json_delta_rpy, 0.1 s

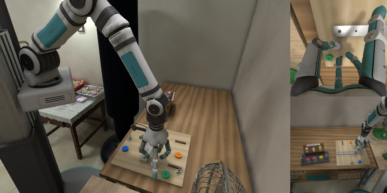R 426 -371 66, 0 1 -100, 98 -18 0, 44, tips 0 -30 147, 107 -35 135, 17 24 147, -18 24 147, -111 -36 131. Camera 169 -811 612, 38 80 -46, 90 -43 1

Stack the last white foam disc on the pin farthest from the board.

{"arm": {"position": {"x": -0.8, "y": -1.7, "z": -0.2}, "rotation": {"roll": 0.0, "pitch": 0.0, "yaw": 0.2}}}
